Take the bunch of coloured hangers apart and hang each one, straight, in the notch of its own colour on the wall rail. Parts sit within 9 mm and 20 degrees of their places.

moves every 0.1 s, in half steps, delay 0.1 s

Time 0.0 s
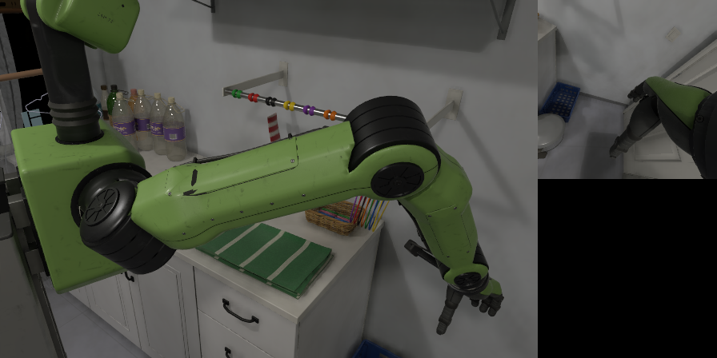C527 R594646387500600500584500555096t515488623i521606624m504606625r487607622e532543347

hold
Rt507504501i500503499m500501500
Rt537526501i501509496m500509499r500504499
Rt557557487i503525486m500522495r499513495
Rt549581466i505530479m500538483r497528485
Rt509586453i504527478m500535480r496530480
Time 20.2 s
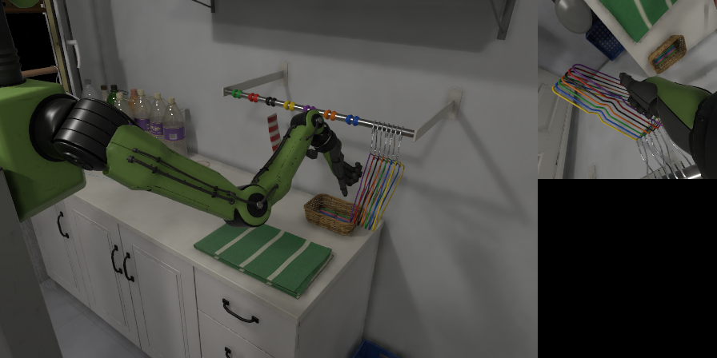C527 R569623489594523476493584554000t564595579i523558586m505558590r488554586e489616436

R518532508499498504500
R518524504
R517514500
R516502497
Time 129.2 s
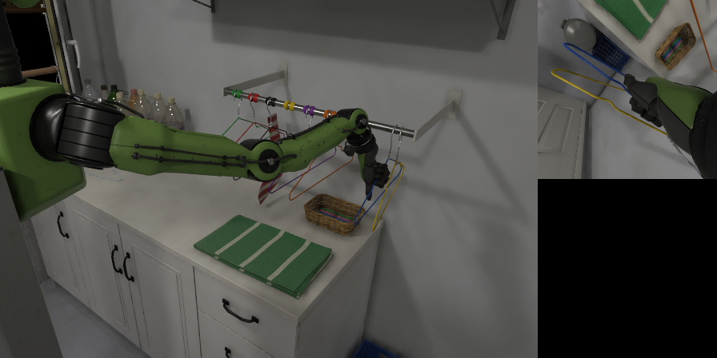C527 R587628484583542464483582555000t554600578i523546556m505545553r488543549e495594449

R498500499499500502500
Rr500502498
R499500502r500502498
hold
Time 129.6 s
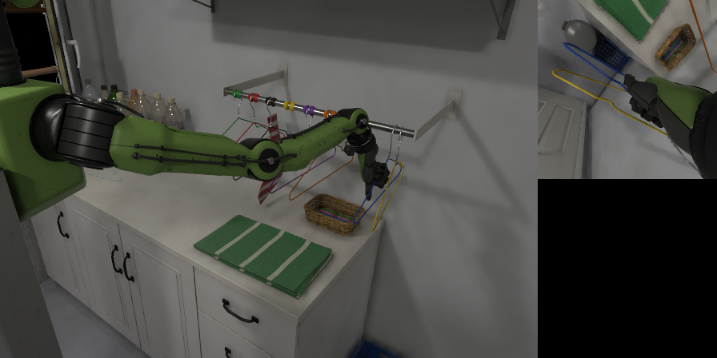C527 R587628484583543464482582555000t554600578i523546556m505545553r488542547e495594449

hold
hold
R498496499
R497494501
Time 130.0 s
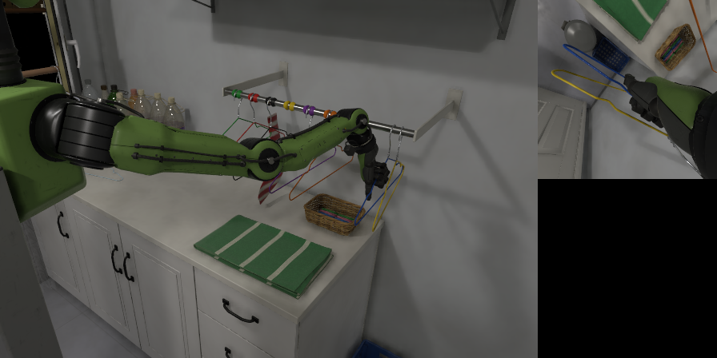C527 R587628484583543464482582555000t554600578i523546556m505545553r487542546e495594449

R497490503
R494488504501500503500
R486490510
R479496518
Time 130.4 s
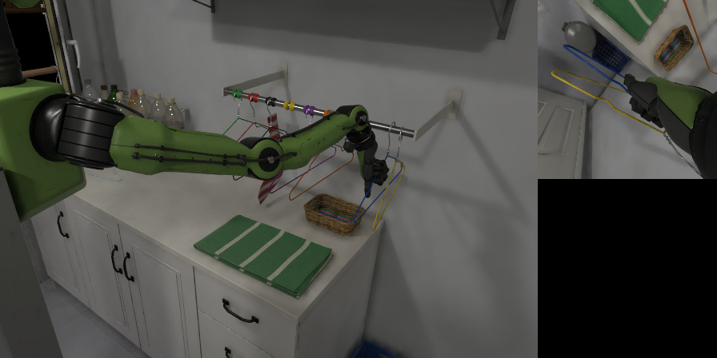C527 R586626484582544464481581555000t554600578i523546556m505545553r487542546e495593450

R473500522501502503500
R472500524503502503500
R467500527
R463500527503500503500
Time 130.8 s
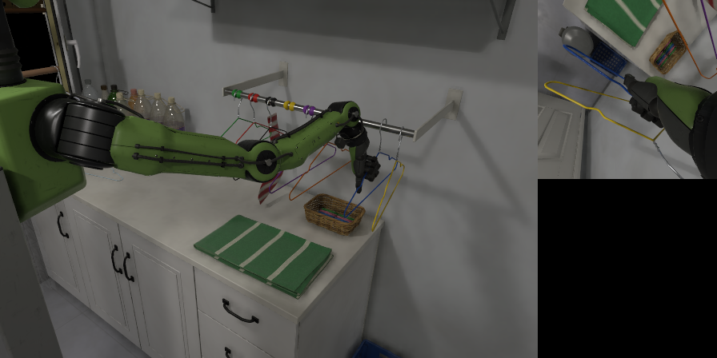C527 R580626489582545464480580556000t554600578i523546556m505545553r487542546e493595451

R458500530503502503500
R453500530503502503500
R455492527503502503500
R464482519
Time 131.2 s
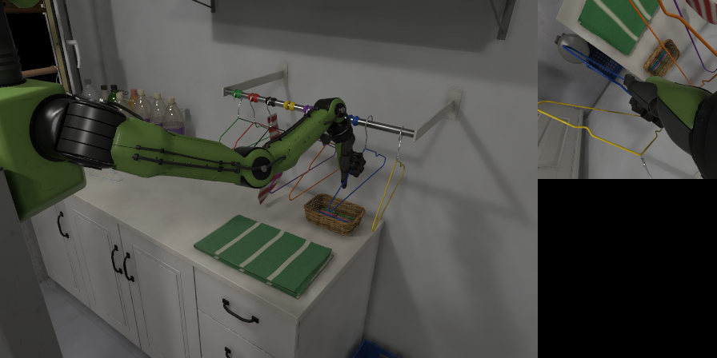C527 R571626496580548465479578558000t554600578i523546556m505545553r487542546e490600453

R477478507
R487476495
R491476488498502499500
R489478483
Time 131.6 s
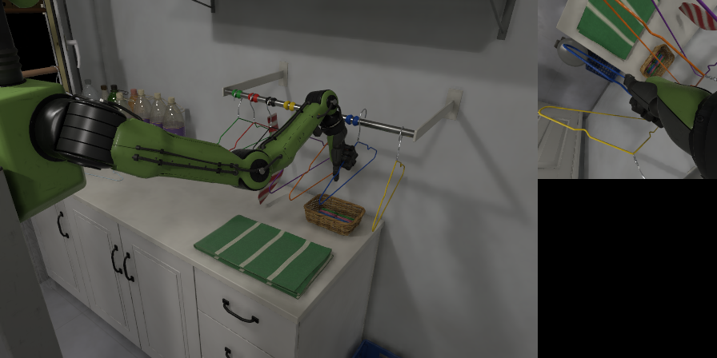C527 R566622497580548465479578559000t554600578i523546556m505545553r487542546e489602453

R483484477497502497500
R478490473498504495500
R474498470499506491500
R471508467500504487500
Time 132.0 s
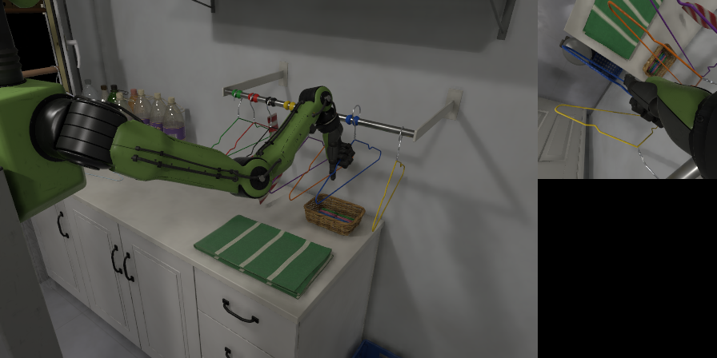C527 R562618492581545462483580558000t554600578i523546556m505545553r487542546e489605450

R467524480501502490500
R466532494503498492500
R477512511501494498500
R489484519499492502500
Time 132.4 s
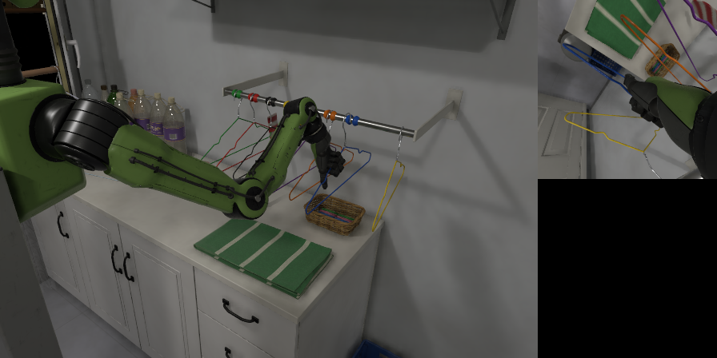C527 R556623489584540463488580559000t554600578i523546556m505545553r487542546e487615442

R499472521499494504500
R501480515498496506500
R501488509
hold
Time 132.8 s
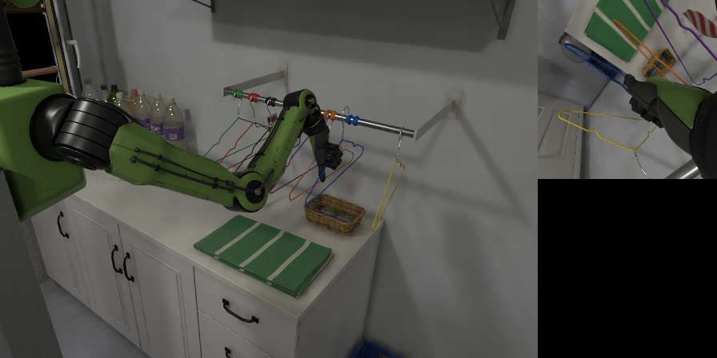C527 R555619493584542465483580557000t554600578i523546556m505545553r487542546e487613446

hold
R506498506501502504500
R512498515501502509500
R515500524501500509500
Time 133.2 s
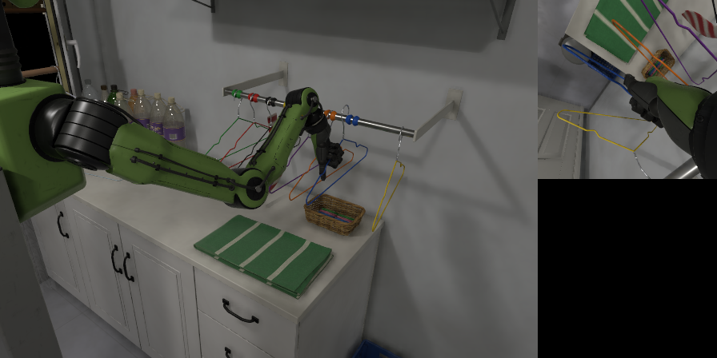C527 R556618493583544465482580557000t554600578i523546556m505545553r487542546e487611447

R517504529501498509500
R518508527504498508500
R515510524
R510514520503498503500
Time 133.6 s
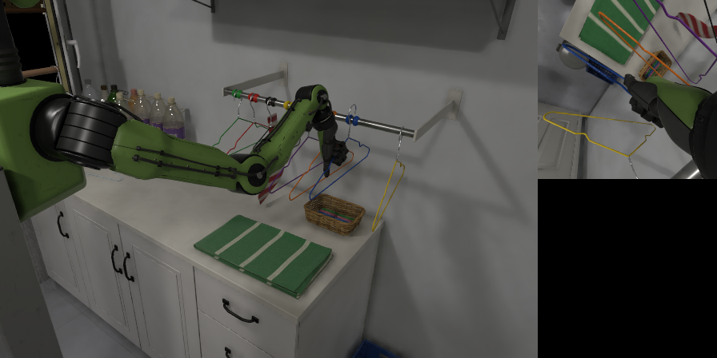C527 R560620499580549466477578558000t554600578i523546556m505545553r487542546e487605453

R509516518
R506522513502498501500
R505524510
R502524507
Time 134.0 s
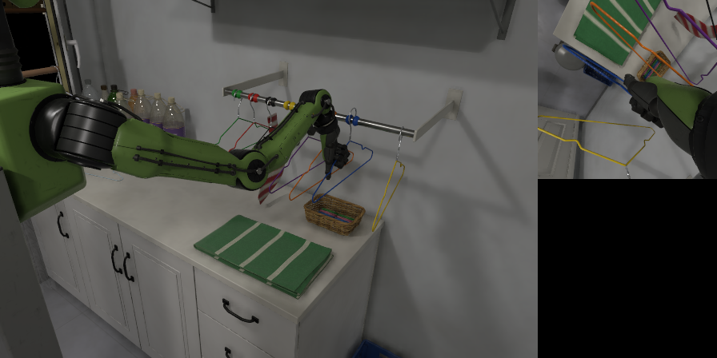C527 R562624502580551467475577559000t554600578i523546556m505545553r487542546e487603456

R501522504
R499520502
R499514502
hold
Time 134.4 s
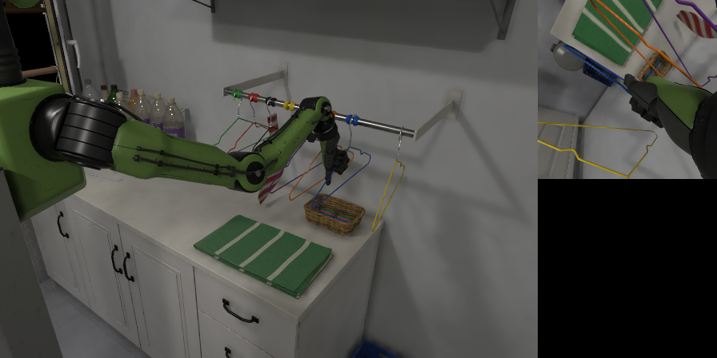C527 R562629502580551467475577559000t554600578i523546556m505545553r487542546e486605456

R499502502
hold
hold
R498494499499498497500i500501498m500501497r500501498
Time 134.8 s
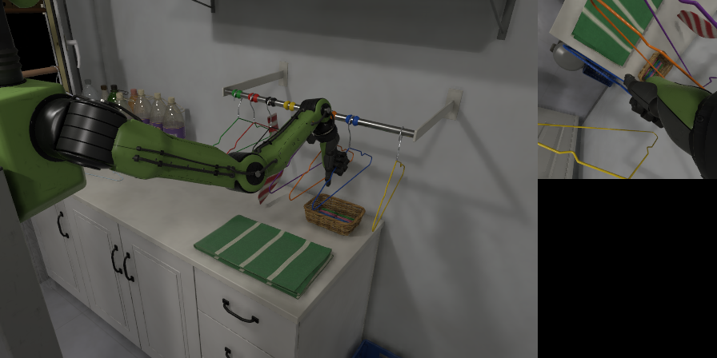C527 R562630503580551467475577559000t554600578i523546556m505545553r487542546e486605455

R499490497497494497500t502499501i500498509m500498510r501497510
R499488497t507497501i499507532m500505536r501502534
R497488497t509496502i500528546m500533555r500525554
R494486498501500498500i500536537m500541544r498538546
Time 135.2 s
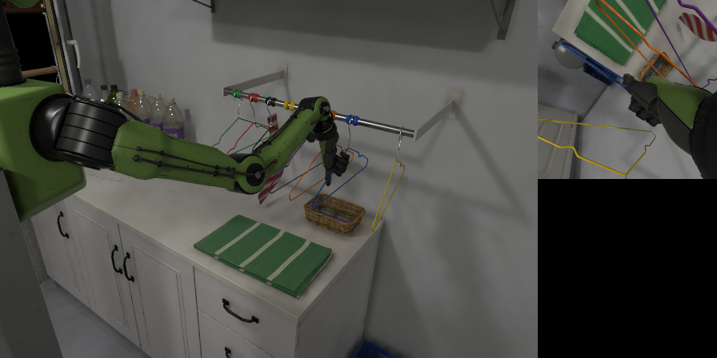C527 R562628502581549469475578557000t558598579i523546578m505543577r489539570e486605455

R489486500t504498501i500527516
R477484507502500501500i501512504m500515505r499516506
R466482513501498503500r500507501
R464478511501498503500
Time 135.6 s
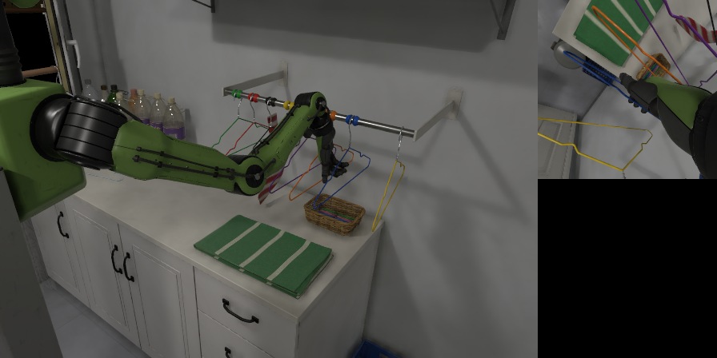C527 R559624503582549470475577558000t564596580i522579605m505583611r487576605e486606455

R471474505501500503500
R478466497
R484458490499500502500
R492450487493498508500
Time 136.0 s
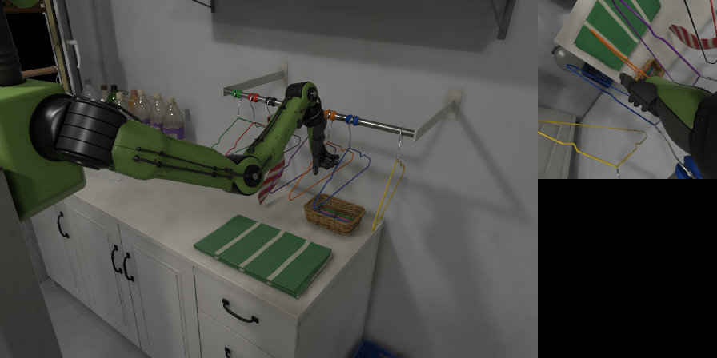C527 R552618504581551471473577558000t564596580i523580605m505584611r487579605e485607456

R498450489487494514500
R500466494489496513500
hold
hold
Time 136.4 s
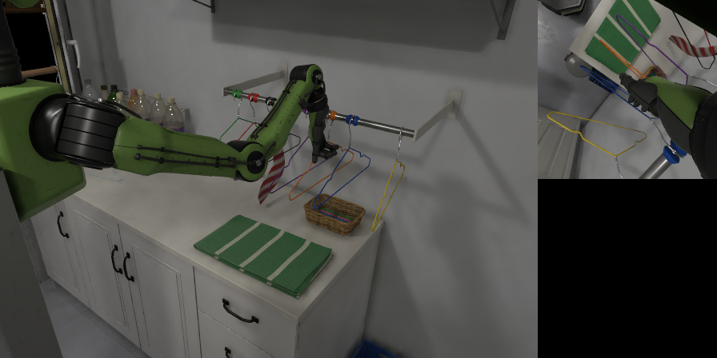C527 R552610502578555469465578552000t564596580i523580605m505584611r487579605e486599459

hold
hold
hold
R507496492502502494500i500481486m500479485r501479486
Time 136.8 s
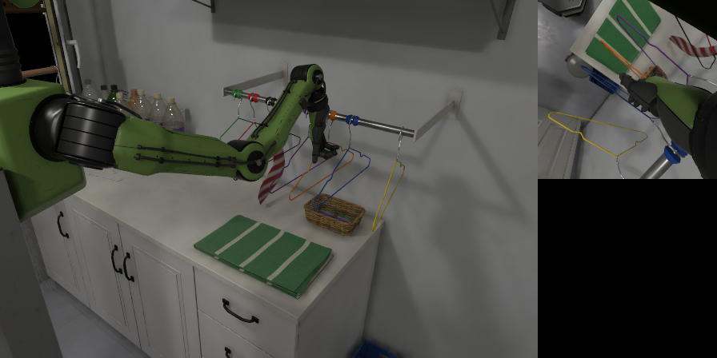C527 R552610502578555469465578552000t564596580i523580605m505584611r487579605e487599460

R515490480503504491500i500494495m500493495r500494496
R527488465503506486500t499501500i500496498m500495497r500496498
R537492456502508482500t498501499i500496497m500496497r500496497
R554508447503510480500t496502499i500495496m500494496r500495497
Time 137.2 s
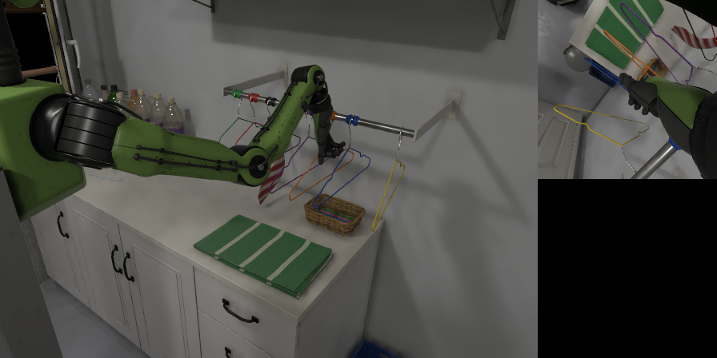C527 R556608497581549467474580555000t564596580i523570599m505573605r487568600e488601456

R567524443502510477500t496502499i500494496m500494495r500495496
R572538445498504474500t495502499i500495495m500494495r500495496
R571544448497498471500t495502499m500494495
R559542457497496473500i500497497m500496496r500497497
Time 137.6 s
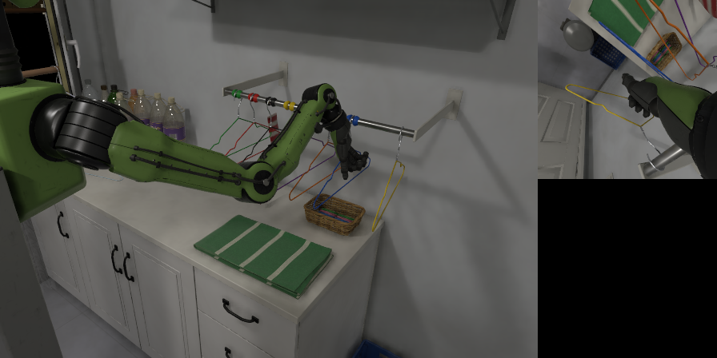C527 R571613485587534463491582556000t558598579i523562592m505563597r487560593e492605444

R546534465497494478500t497501499i500497497m500497496r500497497
R534526476498494482500m500497497
R525518483498494487500i499498497m500498497r501498498
R513510492i499498498m500498497r501498498
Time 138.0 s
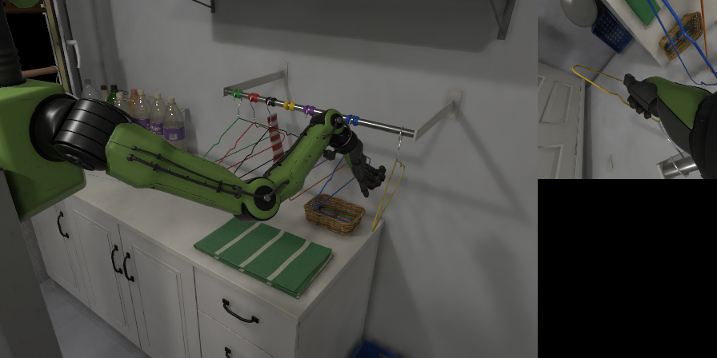C527 R581619478592520466502584554000t554600578i523558588m505559592r487556590e493610433

hold
Rt510496502i500500499m500500499r500499496
R497500501m500501501
Rm500501501
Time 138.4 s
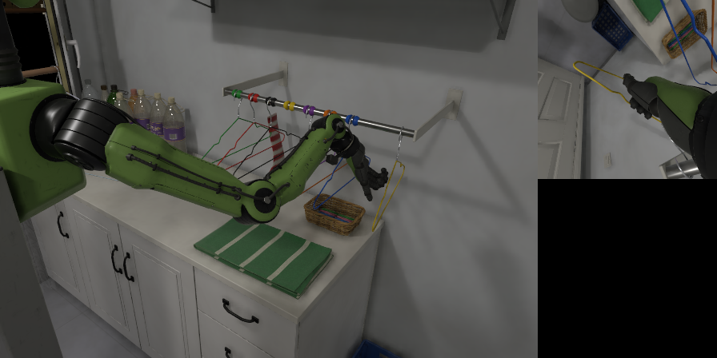C527 R582620477593518467503584554000t559598579i522557586m505558590r488555586e493611431

R503508503499500502500
R507518505498498506500
R512528508498498506500
R513534511498498506500
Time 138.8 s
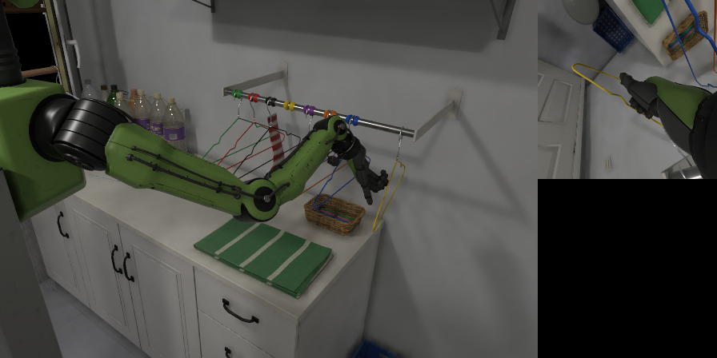C527 R583623477592520467501585553000t564596579i522557586m505558591r488555585e493611432

R514532509500498506500
R517524506
R519516500
R518508496
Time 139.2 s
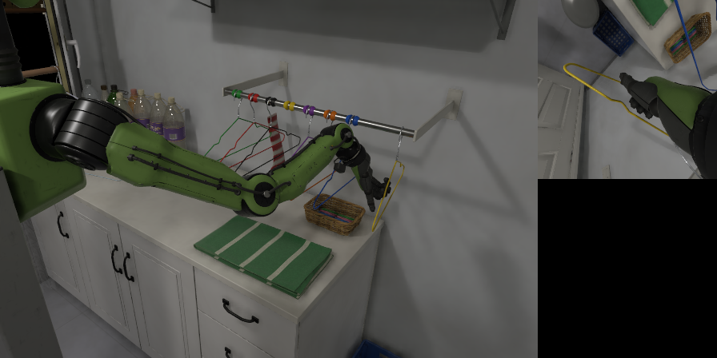C527 R587629479592523468498585553000t564596579i522557586m505558591r488555585e493609436

R515498493
R510492491498500499500
R504486495
R501482498
